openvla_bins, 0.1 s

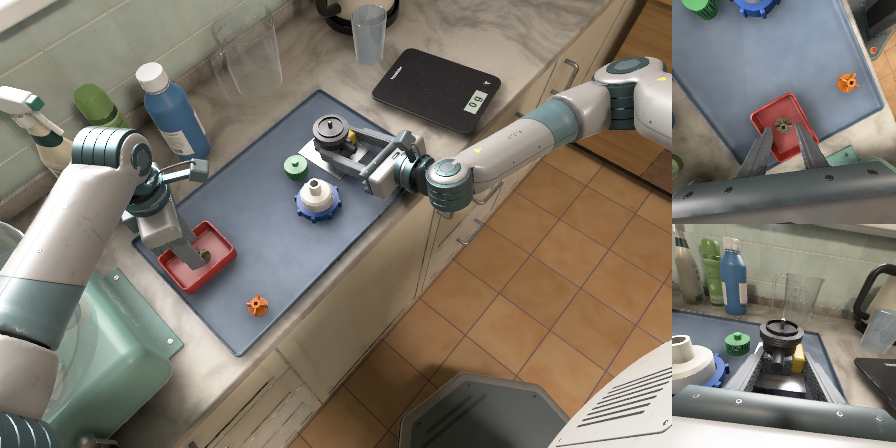R 6 -160 868, -69 -37 61, 65 -68 32, 66. L -250 45 754, 8 49 87, 41 78 -48, 43. Base. Camera 1650, -8 -49 -87

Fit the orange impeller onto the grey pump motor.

128 128 127 128 128 128 111 138 133 117 129 133 135 101 128 128 128
